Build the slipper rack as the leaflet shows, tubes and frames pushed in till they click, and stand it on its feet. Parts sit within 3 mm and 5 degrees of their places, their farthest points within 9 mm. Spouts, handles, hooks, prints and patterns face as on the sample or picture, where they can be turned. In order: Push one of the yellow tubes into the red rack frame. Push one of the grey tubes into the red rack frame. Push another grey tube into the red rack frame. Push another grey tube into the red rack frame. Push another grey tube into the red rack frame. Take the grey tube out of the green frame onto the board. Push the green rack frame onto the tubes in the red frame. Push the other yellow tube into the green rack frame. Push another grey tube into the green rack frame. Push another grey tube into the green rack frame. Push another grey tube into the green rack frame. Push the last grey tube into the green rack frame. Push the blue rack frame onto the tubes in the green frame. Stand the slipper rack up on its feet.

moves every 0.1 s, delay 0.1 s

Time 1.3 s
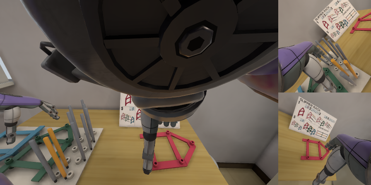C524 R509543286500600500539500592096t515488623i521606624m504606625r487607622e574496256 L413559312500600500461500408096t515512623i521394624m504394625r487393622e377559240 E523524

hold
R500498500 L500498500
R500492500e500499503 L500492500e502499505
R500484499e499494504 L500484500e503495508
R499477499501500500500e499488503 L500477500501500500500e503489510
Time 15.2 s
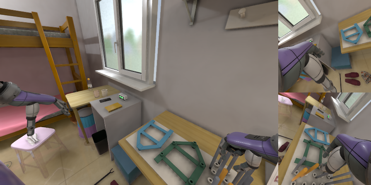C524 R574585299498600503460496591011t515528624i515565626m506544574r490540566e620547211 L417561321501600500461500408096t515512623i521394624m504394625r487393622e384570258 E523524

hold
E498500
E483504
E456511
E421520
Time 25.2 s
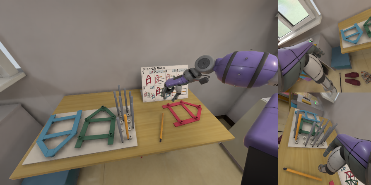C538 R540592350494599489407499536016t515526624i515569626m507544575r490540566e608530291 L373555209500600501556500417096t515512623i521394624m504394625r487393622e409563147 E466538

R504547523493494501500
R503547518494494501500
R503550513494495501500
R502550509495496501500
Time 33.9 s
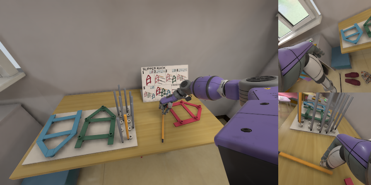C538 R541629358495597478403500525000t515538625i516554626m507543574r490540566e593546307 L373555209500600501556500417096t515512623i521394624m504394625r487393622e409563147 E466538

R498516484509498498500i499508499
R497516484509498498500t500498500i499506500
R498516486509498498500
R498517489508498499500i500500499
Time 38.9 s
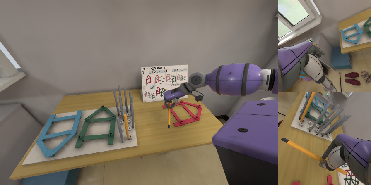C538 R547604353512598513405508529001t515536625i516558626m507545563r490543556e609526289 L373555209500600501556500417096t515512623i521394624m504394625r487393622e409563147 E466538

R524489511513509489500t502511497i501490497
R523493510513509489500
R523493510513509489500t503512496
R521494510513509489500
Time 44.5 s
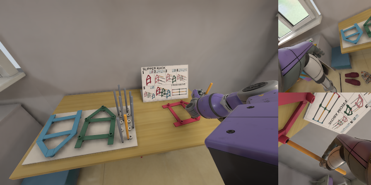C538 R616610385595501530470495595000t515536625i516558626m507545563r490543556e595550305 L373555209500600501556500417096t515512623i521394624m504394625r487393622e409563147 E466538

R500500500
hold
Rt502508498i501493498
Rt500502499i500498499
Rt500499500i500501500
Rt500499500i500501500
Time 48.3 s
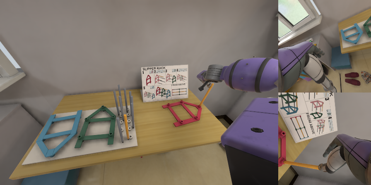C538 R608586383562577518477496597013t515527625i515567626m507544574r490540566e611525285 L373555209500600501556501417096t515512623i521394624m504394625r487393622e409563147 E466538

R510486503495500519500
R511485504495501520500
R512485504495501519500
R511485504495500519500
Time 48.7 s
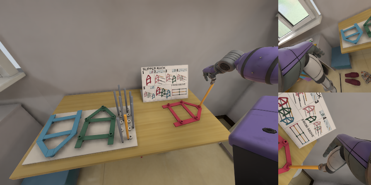C538 R612581384542590512478497598013t515527625i515567626m507544574r490540566e612524283 L373555209500600501556500417096t515512623i521394624m504394625r487393622e409563147 E466538

R512485504495500519500
R514487504495501519500
R514492505495501518500
R511505504496500515500
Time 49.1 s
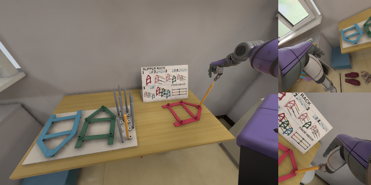C538 R616575386517599505480499598013t515527625i515567626m507544574r490540566e610526286 L373555209500600501556500417096t515512623i521394624m504394625r487393622e409563147 E466538

R507517503497500511500
R504521501498500506500
R501517500
R500509500
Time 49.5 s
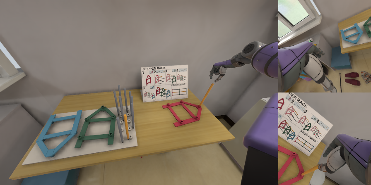C538 R619581387499600500480500598013t515527625i515567626m507544574r490540566e607530293 L373555209500600501556500417096t515512623i521394624m504394625r487393622e409563147 E466538

hold
hold
R504502497t500504500i500495500
R508504496t500506500i501493500
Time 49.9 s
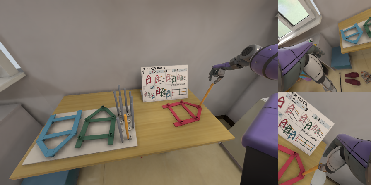C538 R619582387499600500480500598013t515527625i515567626m507544574r490540566e607530293 L373555209500600501556500417096t515512623i521394624m504394625r487393622e409563147 E466538

R507503497i501493500
Rt500505500i501493500
Rt500505500i501493500
Rt500505500i501493500
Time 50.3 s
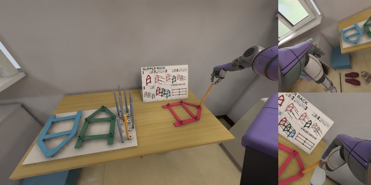C538 R621583386500600500480500598001t515535625i516557626m506544574r490540566e607530292 L373555209500600501556500417096t515512623i521394624m504394625r487393622e409563147 E466538

Rt500506499i501494499
Rt500506500
Rt500505500
Rt500502499i500496499
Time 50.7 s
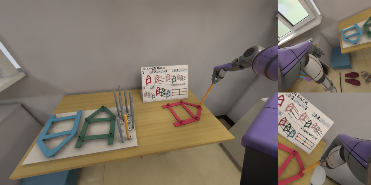C538 R621583386500600500480500598000t515540625i517552626m506544574r490540566e607530292 L373555209500600501556500417096t515512623i521394624m504394625r487393622e409563147 E466538

Rt500504498i500493498m500500498r500500498
Ri501493498m500500497r500500497
Rm500500497r500500497
Rm500500497r500500497
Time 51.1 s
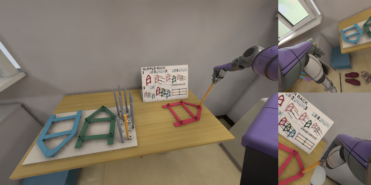C538 R621583386500600500480500598000t515540624i517551625m506544572r490540564e607530292 L373555209500600501556500417096t515512623i521394624m504394625r487393622e409563147 E466538

Rm500500497r500501498
Rr500501498
R500501500
R499503500i500496498
R499505500
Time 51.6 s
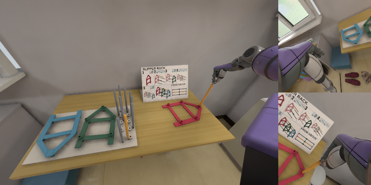C538 R621584386500600500480500598000t515540624i517551625m507544568r490541561e607530292 L373555209500600501556500417096t515512623i521394624m504394625r487393622e409563147 E466538

R499506500
R499506500i501496499
R498506501t500504499
R499507501t501507498i502493498
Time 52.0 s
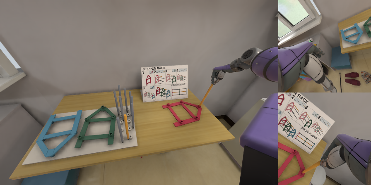C538 R620585386499600500480499598000t515540624i517550625m507544568r490541561e607530293 L373555209500600501556501417096t515512623i521394624m504394625r487393622e409563147 E466538

R499509501m500500501r500500501
R500511500i501492497
R499513499
R500515499t501509497i501491497
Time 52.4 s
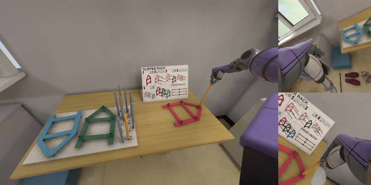C538 R620586387499600502480498598000t515540624i518550625m507544569r490541561e607530293 L373555209500600501556500417096t515512623i521394624m504394625r487393622e409563147 E466538

R501518499t501510497i501490496
R501520499t501511496i501489495
R501522498t501512496i501488495m500500499r500500499
R502502502500500500500t502513496i502486495 L502499503
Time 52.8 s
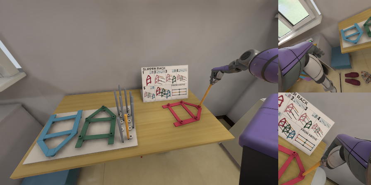C538 R620586388498600503481497598000t514540624i517551625m507544569r490541561e608530294 L373556209500600501556500417096t515512623i521394624m504394625r487393622e410563148 E466538

Rt503514495i503485494
Rm500500499r500500499
Rt503515494i503484493
Rt502516494i502483493m500500499r500501499
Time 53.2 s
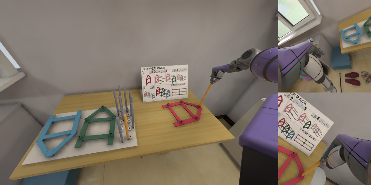C538 R619585387498600503481497598000t515541624i518550625m507544568r490541560e607530293 L373555209500600501556500417096t515512623i521394624m504394625r487393622e409563147 E466538

Rt502517493i502482492m500500499r500501499
R501502501t502516494i502483493
R500499501t501507497i500494497m500500502r500499502
R500495501t501494500i498510501m500500505r500499505
R500489500t501488500i498515501m500500506r500499505
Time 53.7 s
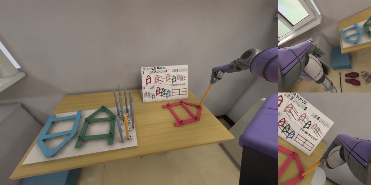C538 R620585387499600502481497598000t514540624i517549625m507544568r490541560e607530293 L373555209500600501556500417096t515512623i521394624m504394625r487393622e409563147 E466538

R501486500i498516500m500500505r500499505
R500488500i498511499
R500493500i499505499
R499497500
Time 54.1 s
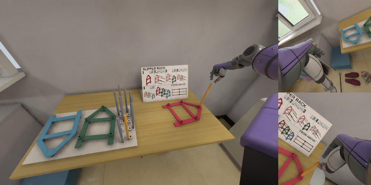C538 R620580387498600503481497598010t515529624i515565625m507544574r490540566e607529292 L373555209500600501556501417096t515512623i521394624m504394625r487393622e409563147 E466538

R500499500
hold
hold
R500494500
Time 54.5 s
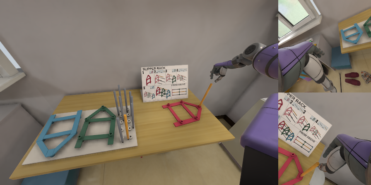C538 R620580387498600503481497598011t515529624i515565625m507544574r490540566e607529292 L373555209500600501556500417096t515512623i521394624m504394625r487393622e409563147 E466538

R499487500
R496477499
R489471497
R474474493499499500500
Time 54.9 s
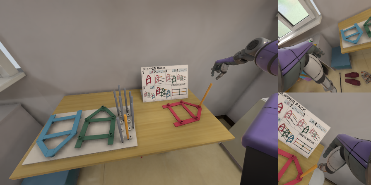C538 R617571387498600503481497598011t515529624i515565625m507544574r490540566e608528291 L373555209500600501556500417096t515512623i521394624m504394625r487393622e409563147 E466538

R459481489500497500500
R449491487500494500500
R446497486500493500500
R445502486500492501500
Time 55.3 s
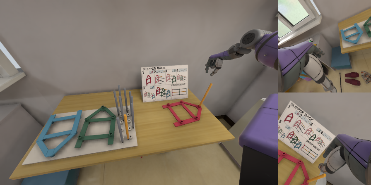C538 R598566382499600502474497597011t515529624i515565625m507544574r490540566e611524284 L373555209500600501556500417096t515512623i521394624m504394625r487393622e409563147 E466538

R446503486500491501500
R447504486500490501500e501502499
R446504486500489501500
R445504486500488500500
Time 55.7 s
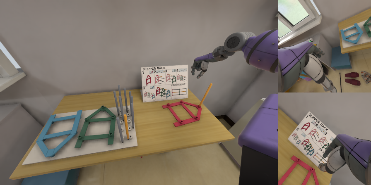C538 R579567377498600503463497593011t515529624i515565625m507544574r490540566e612524283 L373555209500600501556500417096t515512623i521394624m504394625r487393622e409563147 E466538

R445504486499488500500
R445503487500488500500
R447503487500488500500
R447504486500488501500
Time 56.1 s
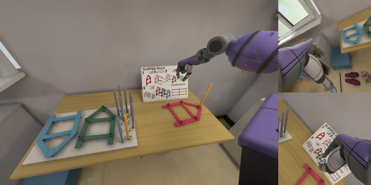C538 R556569371498600503448497585011t515529624i515565625m507544574r490540566e611525286 L373555209500600501556500417096t515512623i521394624m504394625r487393622e409563147 E466538

R446504486500488501500
R445504486500488500500
R445503486500489500500
R447503487500490500500
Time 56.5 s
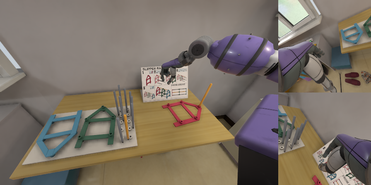C538 R533571365498600502434497575011t515529624i515565625m507544574r490540566e606529294 L373555209500600501556500417096t515512623i521394624m504394625r487393622e409563147 E466538

R447503486500490501500
R446504486500491501500
R447505486500492500500
R447508487500494500500e468514527
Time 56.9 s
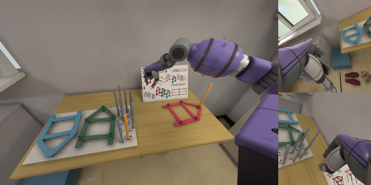C538 R511572359497600502424497565011t515529624i515565625m507544574r490540566e597535305 L373555209500600501556500417096t515512623i521394624m504394625r487393622e409563147 E466538

R449511487500496500500e468512524 L500500500
R458517489
R468522491
R482521495
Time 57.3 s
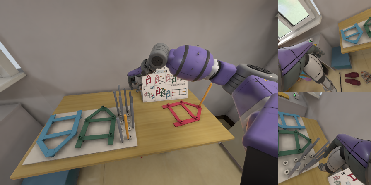C538 R491579354498600502421497562011t515529624i515565625m507544574r490540566e582542316 L373555209500600501556500417096t515512623i521394624m504394625r487393622e409563147 E466538

R493517498
R500509500
hold
hold
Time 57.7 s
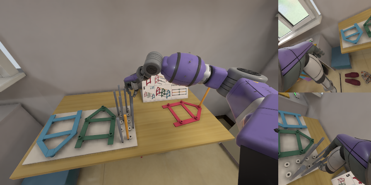C538 R489583353497600502421497562011t515529624i515565625m507544574r490540566e581544316 L373555209500600501556500417096t515512623i521394624m504394625r487393622e409563147 E466538

R500500500500499500500
hold
hold
R500503500501500501500
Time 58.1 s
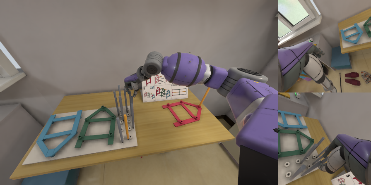C538 R489583353497600502421497561011t515529624i515565625m507544574r490540566e581544316 L373555209500600501556500417096t515512623i521394624m504394625r487393622e409563147 E466538

R500508500
R500513500
R501515501500501500500
R500514500
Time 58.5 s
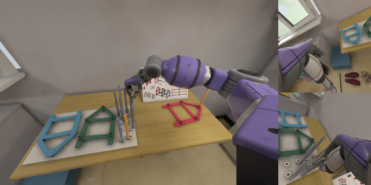C538 R489588353497600503421496561011t515529624i515565625m507544574r490540566e582545316 L373555209500600501556500417096t515512623i521394624m504394625r487393622e409563147 E466538

R500510500
R500506500
hold
R500500500
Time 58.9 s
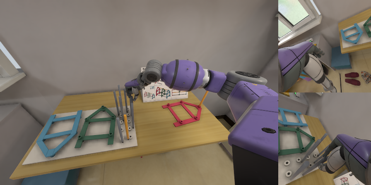C538 R489591354497600503421496562011t515529624i515565625m507544574r490540566e582546315 L373555209500600501556500417096t515512623i521394624m504394625r487393622e409563147 E466538

hold
Rt500502500i500498500
Rt500505500i500496500
hold
Rt500504500i501496500
Rt500504500i501496500
Ri501496500
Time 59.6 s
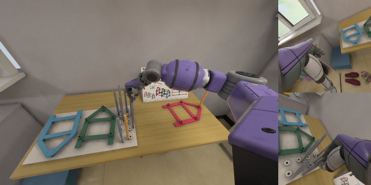C538 R489591353497600503421496562004t515533624i515561625m507544574r490540566e582546315 L373555209500600501556500417096t515512623i521394624m504394625r487393622e409563147 E466538

Rt500499500i500499500
Rt500504498i500496498m500500499r500500499
Rt501509497i501492497m500500497r500500497
Rt501512497i501490497
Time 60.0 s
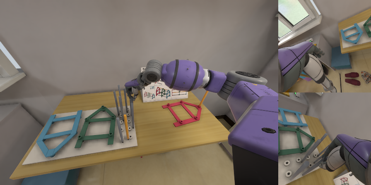C538 R489591353497600503421496562003t515534624i516559625m507544574r490540566e582546315 L373555209500600501556500417096t515512623i521394624m504394625r487393622e409563147 E466538

Rt501510497m500500497r500500497
Rt501510497m500500497r500500497
Rm500500497r500500497
Ri502490496m500500497r500500497
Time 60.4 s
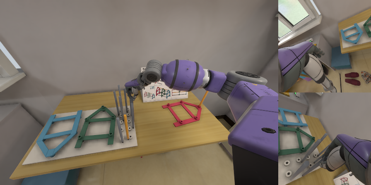C538 R489591353497600503421496562001t515535624i516559625m507544570r490540562e582546315 L373555209500600501556500417096t515512623i521394624m504394625r487393622e409563147 E466538

Rm500500497r500500497
R500499500
R500494500m500500497r500501497
R500487500
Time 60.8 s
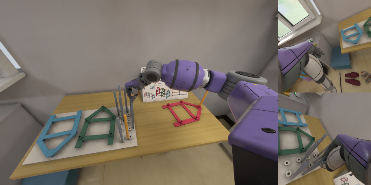C538 R489591353497600503421496562001t515535624i516559625m507544567r490540559e582546315 L373555209500600501556500417096t515512623i521394624m504394625r487393622e409563147 E466538

R501476500m500500497
R504468501m500501498r500501499
R515462507500501500500
R527464513500503500500
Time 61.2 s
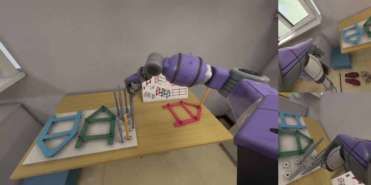C538 R490580354496600503421495562001t515535624i516559625m507545563r490542556e583542315 L373555209500600501556500417096t515512623i521394624m504394625r487393622e409563147 E466538

R539473519500505500500m500500499r500501499
R546485521500506500500
R551494524500508500500
R550497524500509500500
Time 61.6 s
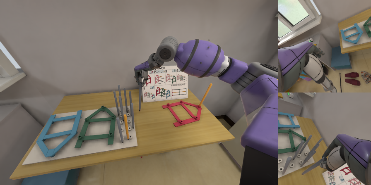C538 R507570362496600503426495567001t515535624i516559625m507545562r490543555e593537309 L373555209500600501556500417096t515512623i521394624m504394625r487393622e409563147 E466538

R550498524500509500500
R550498523500509500500
R550498523500510500500
R550499523500511499500
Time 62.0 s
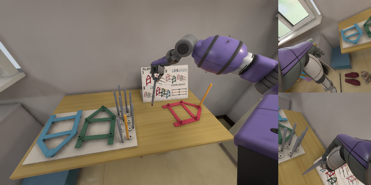C538 R528569372497600504436495576001t515535624i516559625m507545562r490543555e600533301 L373555209500600501556500417096t515512623i521394624m504394625r487393622e409563147 E466538

R550499523500510499500
R549499523500510499500
R549498523500510500500
R551498524500510500500
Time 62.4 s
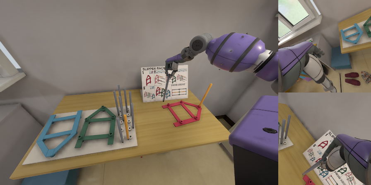C538 R549569381498600504448496585001t515535624i516559625m507545562r490543555e604530298 L373555209500600501556500417096t515512623i521394624m504394625r487393622e409563147 E466538

R549498523500509500500
R549499523500508499500
R550501523500507499500
R548505523500507500500
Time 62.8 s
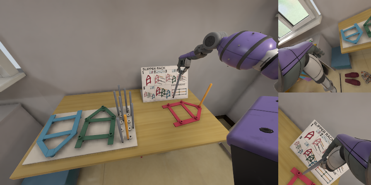C538 R567568390498600504458496590001t515535624i516559625m507545562r490543555e603530298 L373555209500600501556501417096t515512623i521394624m504394625r487393622e409563147 E466538

R543513520501505500500
R535521516501503499500
R521524510
R509523505
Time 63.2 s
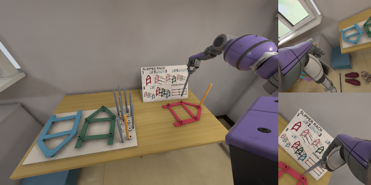C538 R585573398498600504464496593001t515535624i516559625m507545562r490543555e600533302 L373555209500600501556501417096t515512623i521394624m504394625r487393622e409563147 E466538

R503519502
R500513500
R499511499
R500509500
